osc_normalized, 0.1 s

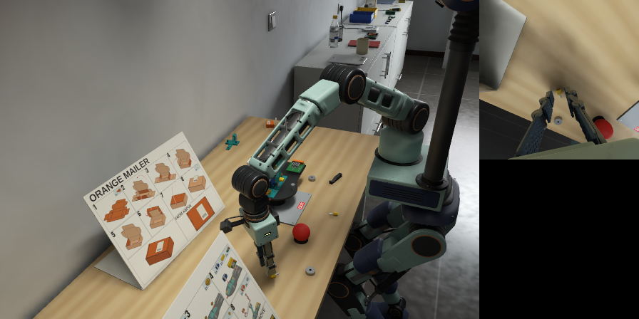R 284 530 60, -9 -12 -99, 76 -65 1, 28. Base. Camera -34 1289 865, 39 -77 -50, -90 -43 -4

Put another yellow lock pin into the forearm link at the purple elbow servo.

[-0.004, 0.000, -0.022, 0.006, 0.002, 0.020, 0.59, 0.000, 0.000, 0.000]
